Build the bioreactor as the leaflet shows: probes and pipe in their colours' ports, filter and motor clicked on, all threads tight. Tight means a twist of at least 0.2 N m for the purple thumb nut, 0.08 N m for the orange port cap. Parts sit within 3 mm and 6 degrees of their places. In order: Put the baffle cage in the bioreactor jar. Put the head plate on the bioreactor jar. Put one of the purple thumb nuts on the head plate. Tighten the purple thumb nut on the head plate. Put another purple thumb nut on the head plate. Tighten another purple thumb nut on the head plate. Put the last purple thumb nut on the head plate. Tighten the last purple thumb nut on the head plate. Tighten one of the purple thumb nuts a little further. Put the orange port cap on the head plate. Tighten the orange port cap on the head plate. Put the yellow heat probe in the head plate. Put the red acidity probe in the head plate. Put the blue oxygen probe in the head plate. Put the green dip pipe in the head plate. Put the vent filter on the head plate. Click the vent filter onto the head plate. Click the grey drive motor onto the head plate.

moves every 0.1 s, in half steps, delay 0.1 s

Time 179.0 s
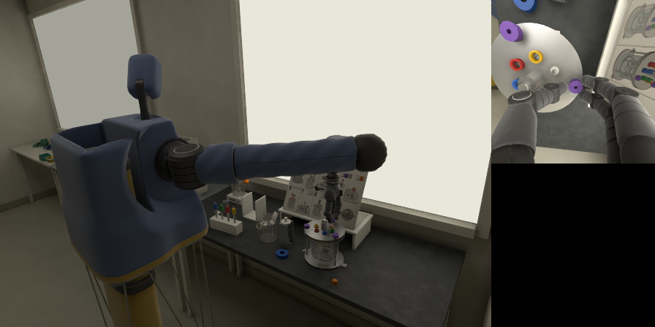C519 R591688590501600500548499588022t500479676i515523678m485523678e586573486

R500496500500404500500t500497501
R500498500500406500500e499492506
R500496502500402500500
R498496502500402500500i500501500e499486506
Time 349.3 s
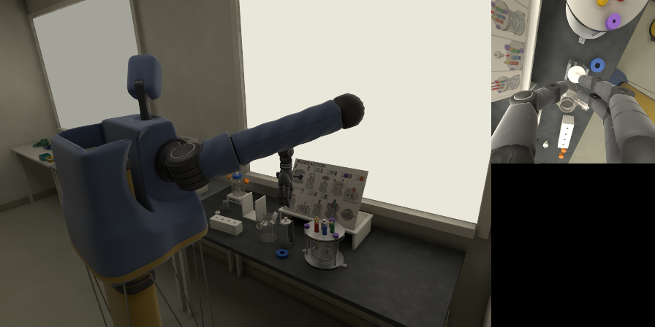C519 R538675613499600497454497411016t500480676i515519678m485519677e581549525

R418516573502526500500e482522590
R418516573502526500500e478526592
R416518572502528500500e471526595
R416516572502528500500
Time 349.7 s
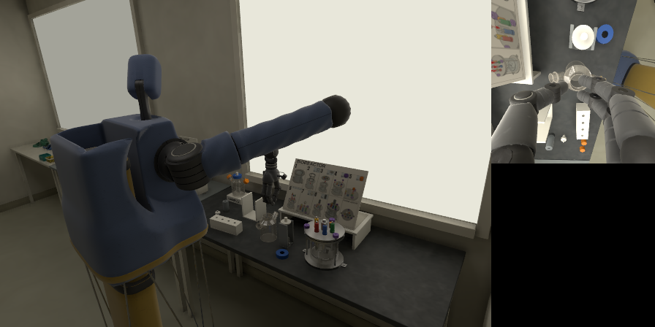C519 R521679629499600498437498423016t500480676i515519678m485519677e576552547

R418518571502526498500
R418518571502526498500
R418520571502526500500
R418520573502528500500e452530588
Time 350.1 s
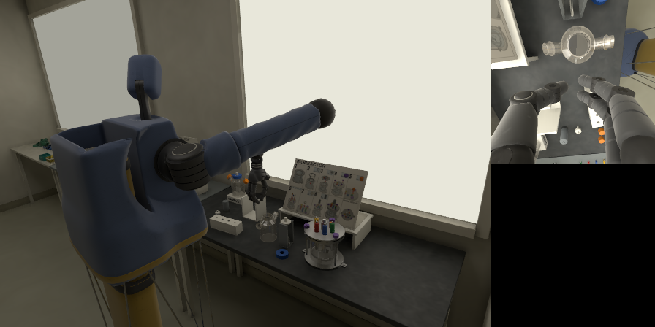C519 R501684646499600499421499439016t500480676i515519678m485519677e565560573

R418522573500528498500e446530591
R416522572502526498500e440526588
R417522570502526500500e433498583
R420522571502528500500e429498580
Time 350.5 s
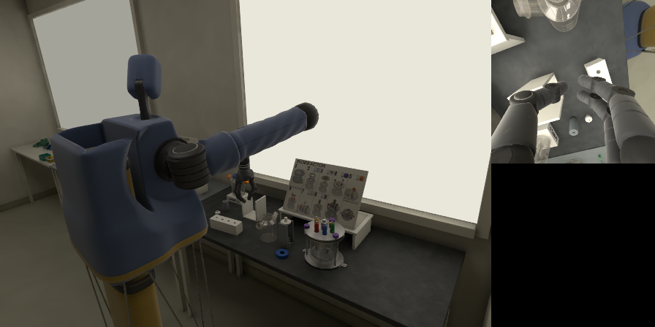C519 R486689660499600499411499455016t500480676i515519678m485519677e555564588

R420524571502528498500e432522577
R421526569502526498500e435540571
R421528569502526500500e433544567
R420528571502526500500
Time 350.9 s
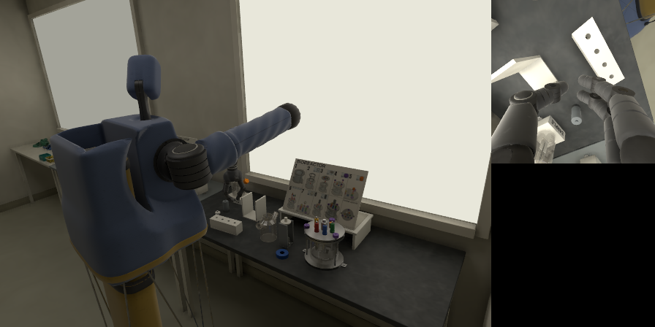C519 R469695675500600499403499474016t500480676i515519678m485519677e540567605

R419530569502528498500
R423530565502526498500
R432530559502522498500
R444530550502520498500
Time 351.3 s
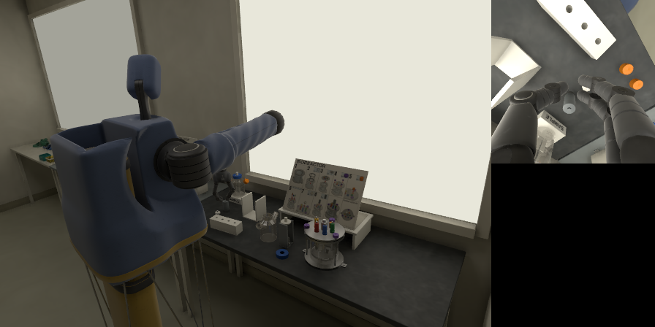C519 R450702691500600499400500496016t500480676i515519678m485519677e519578621

R451528541502518498500e442530534
R465526529502514500500
R477522517502510500500
R489518508502506500500
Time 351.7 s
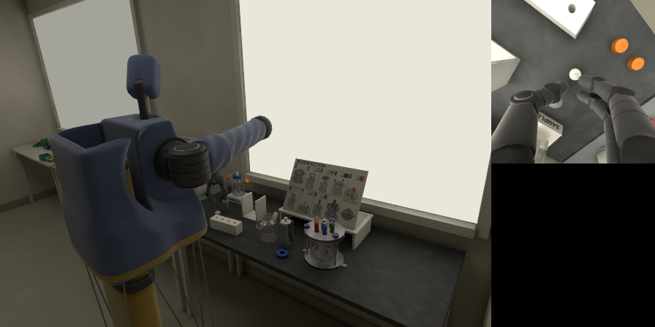C519 R442708699500600500400500507016t500480676i515519678m485519677e511583626

hold
hold
hold
hold
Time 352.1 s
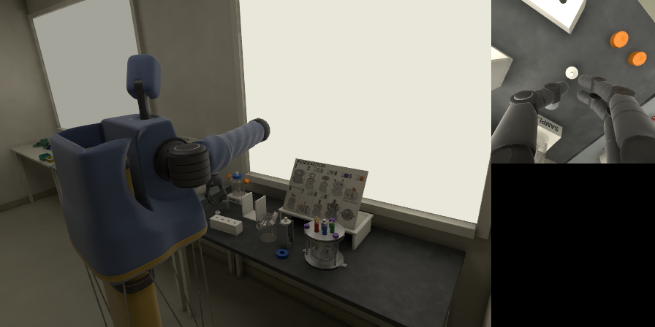C519 R440711700500600500400500510016t500480676i515519678m485519677e509585627

hold
R501498496
hold
hold
hold
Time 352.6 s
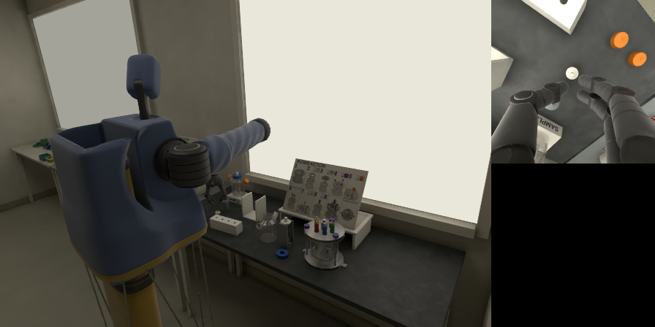C519 R440711700500600500400500510016t500480676i515519678m485519677e509585626

R500516498t500492500i500509500m500509500
R500534498t500490500i500510500m500510500
R500548500
R502554500
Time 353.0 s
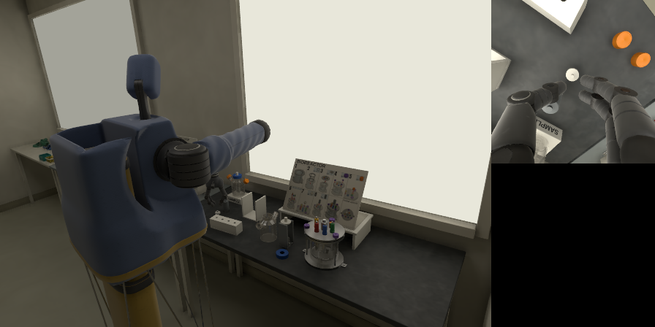C519 R441714700500600500400500510028t500474676i515524678m485524677e509588627

R500550498
R498540498
R496528497
R500518498
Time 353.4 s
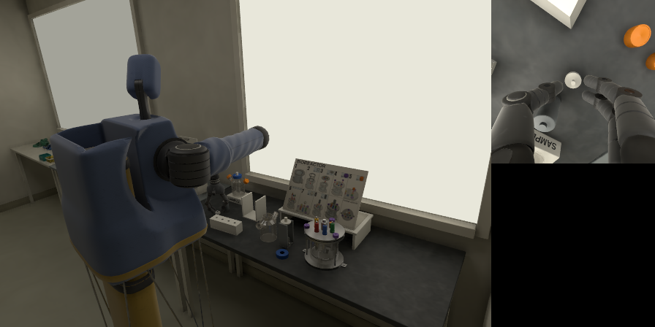C519 R441726700500600500400500510036t500470676i515528678m485528678e507596627

R500508498
R500502498
hold
hold
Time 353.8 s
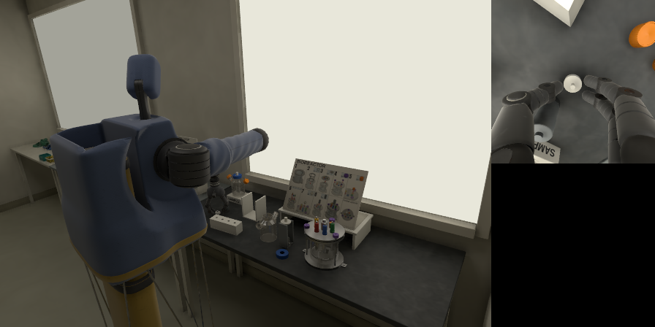C519 R441728700500600500400500510036t500470676i515528678m485528678e507597627

Rt500504500i500496500m500497500
Rm500496500
Rt500504500i500496500
Rt500504500i500496500m500496500
Rt500504500i500496500m500496500
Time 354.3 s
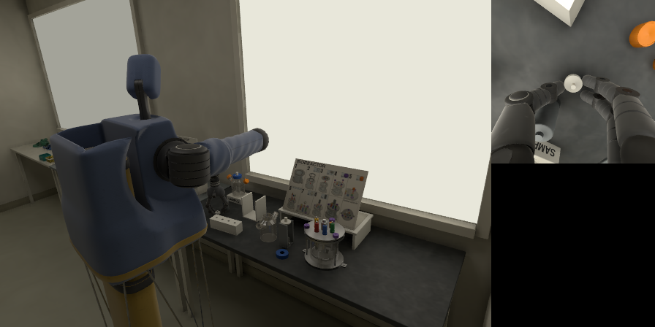C519 R441728700500600500400500510029t500474676i515525678m485525677e507597627

Rt500499500i500501500
Ri500501500m500496501
Rm500496501
Rm500496500
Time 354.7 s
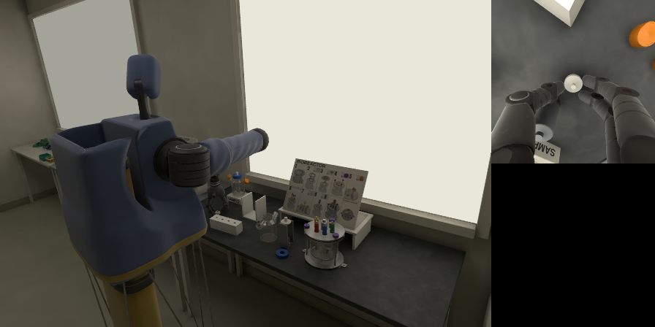C519 R441728700500600500400500510027t500474676i515525678m485521678e507597627

Rm500494500
Rm500494500
hold
Rm500494500
